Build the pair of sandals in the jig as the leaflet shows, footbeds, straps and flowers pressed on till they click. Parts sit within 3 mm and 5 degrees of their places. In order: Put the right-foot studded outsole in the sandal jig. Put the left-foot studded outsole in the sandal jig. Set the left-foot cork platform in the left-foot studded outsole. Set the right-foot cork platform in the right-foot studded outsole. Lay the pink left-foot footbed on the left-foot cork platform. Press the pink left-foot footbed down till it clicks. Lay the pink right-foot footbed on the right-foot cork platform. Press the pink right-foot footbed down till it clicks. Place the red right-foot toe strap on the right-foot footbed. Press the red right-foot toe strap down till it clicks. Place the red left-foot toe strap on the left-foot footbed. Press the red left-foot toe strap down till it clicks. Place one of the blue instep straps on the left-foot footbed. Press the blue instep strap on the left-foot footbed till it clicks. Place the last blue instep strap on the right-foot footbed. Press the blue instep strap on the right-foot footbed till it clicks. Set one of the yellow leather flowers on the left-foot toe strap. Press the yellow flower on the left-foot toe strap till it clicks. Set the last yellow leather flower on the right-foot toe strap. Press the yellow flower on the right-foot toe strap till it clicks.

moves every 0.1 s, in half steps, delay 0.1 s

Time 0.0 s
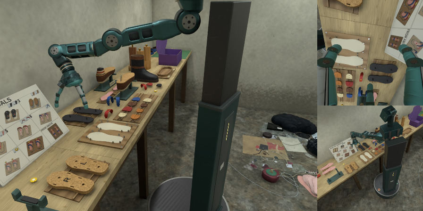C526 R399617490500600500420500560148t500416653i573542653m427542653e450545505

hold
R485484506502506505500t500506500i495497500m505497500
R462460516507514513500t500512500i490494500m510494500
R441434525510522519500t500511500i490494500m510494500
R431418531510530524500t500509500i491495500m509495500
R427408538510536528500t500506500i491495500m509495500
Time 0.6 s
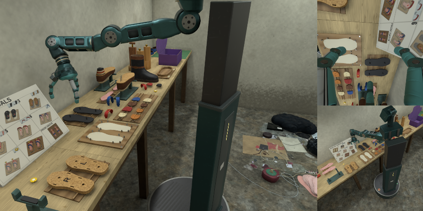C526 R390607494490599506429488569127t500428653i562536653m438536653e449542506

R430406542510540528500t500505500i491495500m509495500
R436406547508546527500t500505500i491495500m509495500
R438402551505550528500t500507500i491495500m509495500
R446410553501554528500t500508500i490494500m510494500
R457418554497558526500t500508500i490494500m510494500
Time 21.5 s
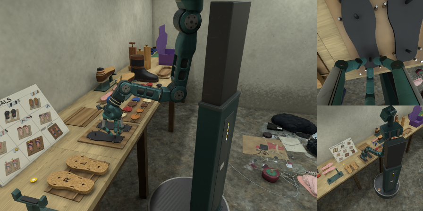C526 R446654482500600500586500550023t500480652i517510652m483510652e524611507

R488446421500482500500t500484500i515509500m485509500
R485464401501478498500t500483500i516509500m484509500
R484480391501476498500t500482500i516509500m484509500
R482488390498478499500i512507500m488507500
R484496391498480499500
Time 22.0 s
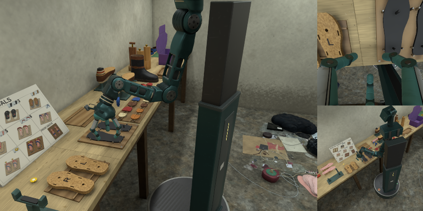C526 R442644457500600501575499566074t500454652i539522652m461522652e511608499

R484502391497482501500
R484512396499484502500
R486520404499486502500
R491524429497490501500
R493522458497494501500
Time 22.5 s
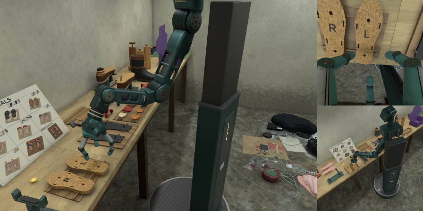C526 R438646429500600501564499577084t500450652i544525652m456525652e500601484

R496514482
hold
hold
R499500502500500500500
hold
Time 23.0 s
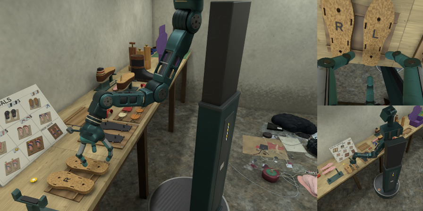C526 R437649425500600500562500578084t500450652i544525652m456525652e499599481

R502508501
R508520507
R510534507
R508548507
R505546503
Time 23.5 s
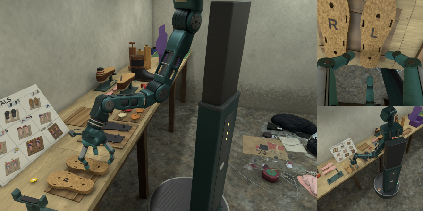C526 R438654426500600500562500578084t500450652i544525652m456525652e500600482

R504534502
R500520500
R500514500
R500508500
hold
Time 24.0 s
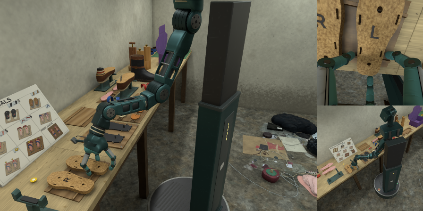C526 R439662426500600500562500578084t500450652i544525652m456525652e501601482

hold
Rt500503500i498499500m502499500
Rt500508500i493496500m507496500
Rt500512500i490494500m510494500
Rt500512500i490494500m510494500
Rt500501500i499500500m501500500
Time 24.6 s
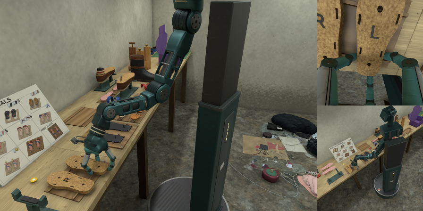C526 R439662426500600500562500578070t500457653i538522652m462522652e501601482

Rt500505499i493496499m506496499
Rt500510497i486492496m513492496
Rt500514496i482490495m517490495
hold
Ri486492497m513492497
Rt500515497i487492497
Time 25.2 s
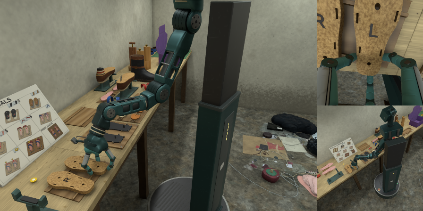C526 R439662426500600500562500578066t500457652i535520652m465520652e501601482

hold
hold
R501478503
R501456510500498500500i487491497m512492497
R504448539500496500500i488491497m512491497
R509448571500496500500i488491496m512491496
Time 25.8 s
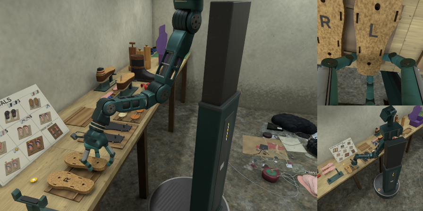C526 R439656428500600500562500579066t500457652i535520652m465520652e501601483

R511458593i488490496m512491496
R514472601502502501500i488490496m512491496
R515484603i488490497m511491497
R514492605i488490497m511491497
R514500605501498498500i488490497m511490497
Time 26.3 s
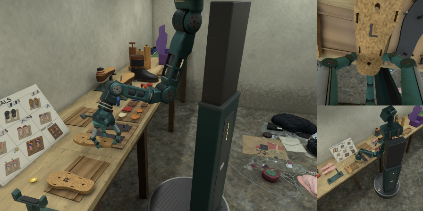C526 R443647454499600500561501579065t500457652i535520652m465520652e509607496

R515508603i488489496m511490497
R513518598502498501500i488489496m511490497
R510528587i489489496m511490497
R508532561i489489496m511490497
R504530534i489489496m511489497
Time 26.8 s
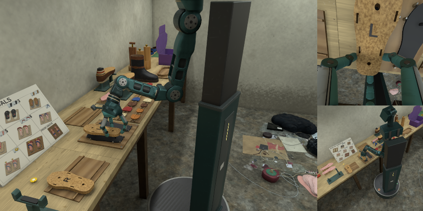C526 R446652480498600500560501580065t500457652i535520652m465520652e519611506

R501518514i489488496m511489496
Ri489488496m510489496
Ri489488496m510489496
Ri490488496m510489497
Ri490488496m510489497
R501504498i490488496m510489497
R501510498i490488496m509489497
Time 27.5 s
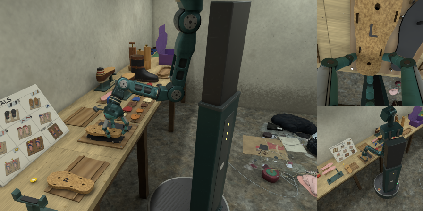C526 R446655483499600501560500580065t500457652i535520652m465520652e521611507

R503512499i490488496m509489497
R503510499501502498500i490488496m509489497
R503510499i490488496m509489497
R501510498t500515496i490488496m509489497
R500512500i491488496m509489497
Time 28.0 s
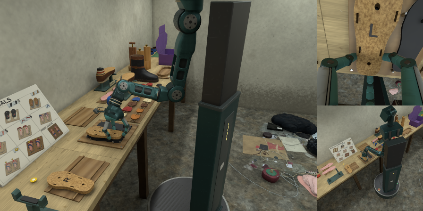C526 R447658483500600501561500579065t500457652i535520652m465520652e522611507

R500512500i491488497m509489497
R500510500i491487497m508489497
R500510500i491487497m508489497
Ri491487497m508489498
Rt500514497i491487497m508489498
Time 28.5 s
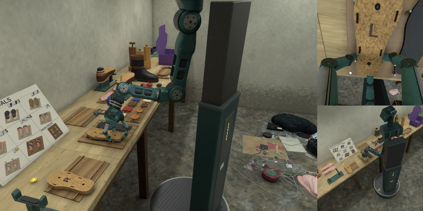C526 R447661483500600501561499579066t500457652i535520652m465520652e522611508

Ri491487497m508488498
R500500500i491487497m508488497
Rt500513497i491491497m508491497
Rt500506499i496495499m503495499
Rt500499500i501500500m499500500
Rt500499500
Rt500499500i501501500m499501500
Rt500499500i502501500m498501500
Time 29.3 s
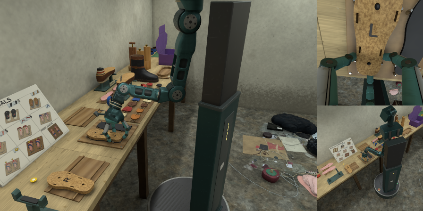C526 R447661483500600501561499579069t500455652i537521652m464521652e523611508

Rt500497500i503502500m496502500
Rt500495500i505503500m495503500
Rt500497500
Rm497502500
hold
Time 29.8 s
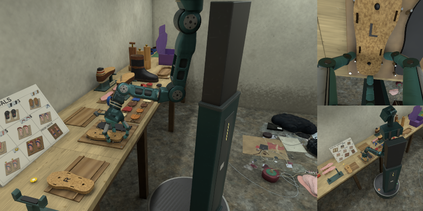C526 R447661483499600501561500579079t500451652i541524652m460523652e523611508

R500486500
R500466500t500499500m498501500
R495440502t500494500i506503500m494504500
R485418503500498500500t500490500i509505500m491505500
R468412508500494500500
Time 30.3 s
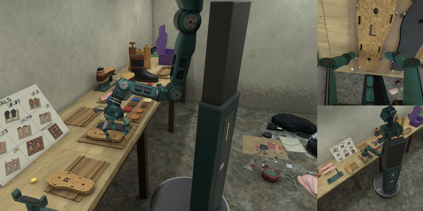C526 R446654483499600501561500579084t500449652i543525652m456525652e521611507

R453414511501492498500i505503500
R441420513501490498500
R431430515498488499500
R422438517498488499500
R417442519501486498500
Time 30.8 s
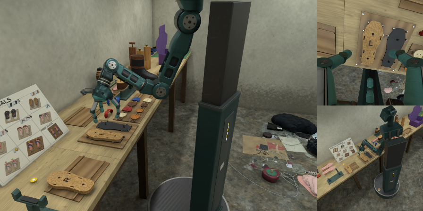C526 R433631486499600501554500584101t500441652i551530652m449529652e501605506

R414448520500486500500
R413456519500488500500
R410462519500488500500
R407464520499488502500
R409472521499492502500
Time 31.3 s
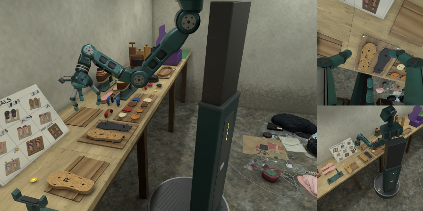C526 R409618491501600501543499590101t500441652i551530652m449529652e475589508

R414480520500494500500
R430488516500494500500
R450494512
R474498506
hold
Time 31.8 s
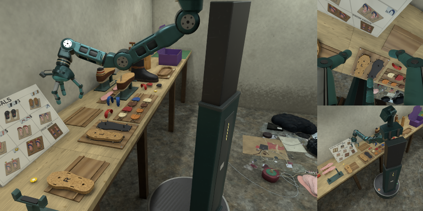C526 R388613496501600500537499593101t500441652i551530652m449529652e459569511

R500500500
hold
hold
B501500504
B503500515
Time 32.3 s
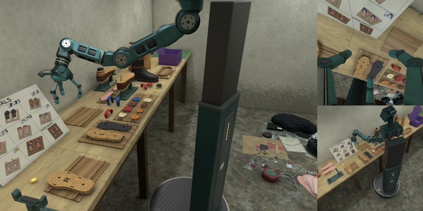C526 R387613496500600500537500593101t500441652i551530652m449529652e458568511

B505500529
R499500497 B508500542
B510500552
R497502496 B512501561
B513501568
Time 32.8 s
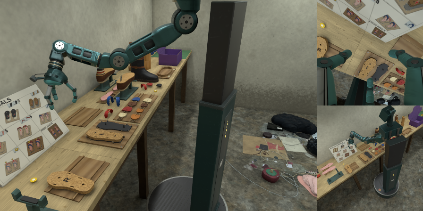C526 R386612478500600500526500597101t500441652i551530652m449529652e455568502

R501500498 B514501573
B514501574
B514501573
B514501570
B513501565
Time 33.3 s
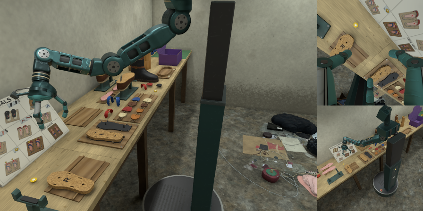C526 R391613438500600500499500600101t500441652i551530652m449529652e450568479

B511501557
B509501546
B507500535
R501498503 B504500522
R498498504 B502500510
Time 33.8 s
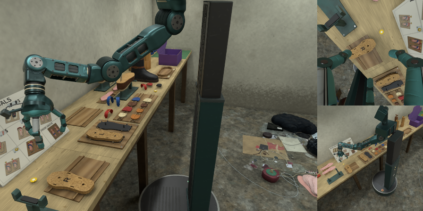C526 R401613410500600501479499598101t500441652i551530652m449529652e451568463

R498498504
hold
hold
hold
hold
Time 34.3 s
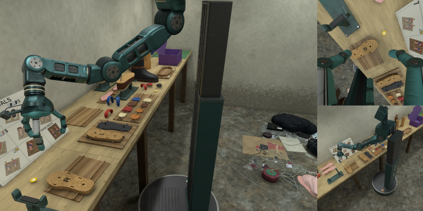C526 R402613408500600500477500597101t500441652i551530652m449529652e451568461

R500502500
R500510500e500512500
R500524500e500526500
R500536500e500538500
R500546500e500544500
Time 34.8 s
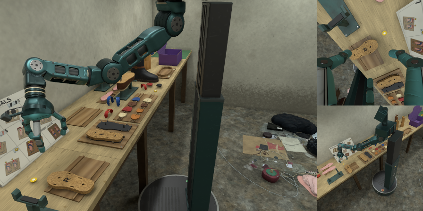C526 R402615408500600500477500597101t500441652i551530652m449529652e451571461

R500556500e502546501
R500550500e502542501
R500540500e500540500
R500538500e500542500
R500542500e500542500
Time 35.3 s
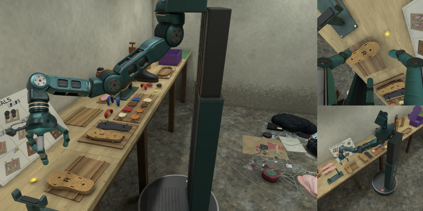C526 R402629408500600500477500597101t500441652i551530652m449529652e451582462

R500542500e500542500
R499542502e500542500
R499540502e500542500
R500540500e500542500
R500540500e500542500
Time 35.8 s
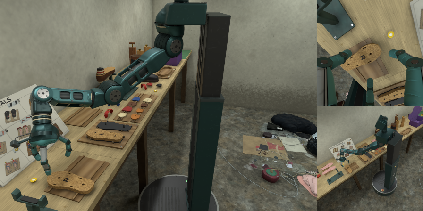C526 R402640408500600501477500597101t500441652i551530652m449529652e451594462

R500536500e500540500
R500528500e498538499
R500514500e498522499
hold
hold
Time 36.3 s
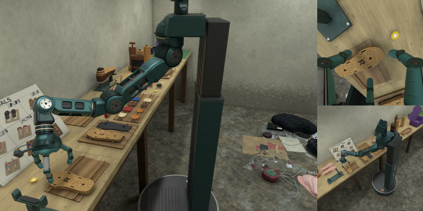C526 R402649408500600501477500597101t500441652i551530652m449529652e451604461

hold
hold
hold
R496504507
R493504512499502502500
R495502509
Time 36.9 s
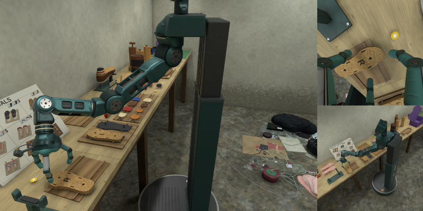C526 R401649409500600501477500597101t500441652i551530652m449529652e451604462

hold
hold
R506514501
R512530502501498498500
R512542502
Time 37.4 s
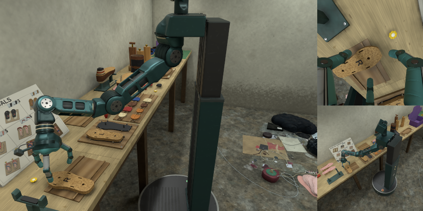C526 R401650410499600500478500597101t500441652i551530652m449529652e451606463

R508546502
R505540503
R502528501
R500518500
R500512500
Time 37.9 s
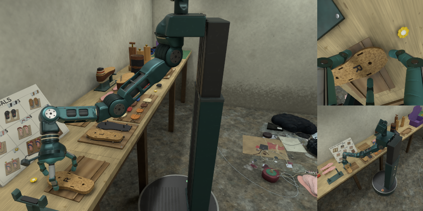C526 R403661410500600501477500597101t500441652i551530652m449529652e454609464

hold
hold
Rt500504500i497498500m503498500
Rt500510500i492495500m508495500
Rt500513500i489493500m511493500
Rt500510500i489494500m511494500
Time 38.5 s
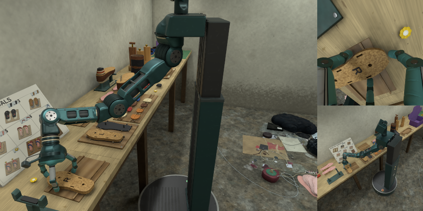C526 R403662410500600500477500597094t500445652i548528652m452528652e454610464

Rt500501500i497498500m504498500
Rt500506499i490494499m510494499
Rt500512498i484490498m517490498
Rt500514498i482490497m518489497
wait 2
R500488500
R500478500
R500484500
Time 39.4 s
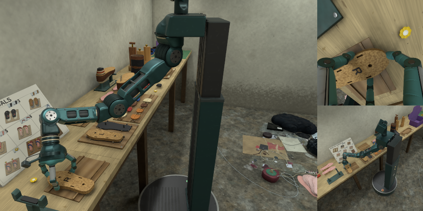C526 R403661410500600500477500597085t500449652i544526652m456525652e454610464

R500494500
hold
hold
R500498500
R502490501e500492500
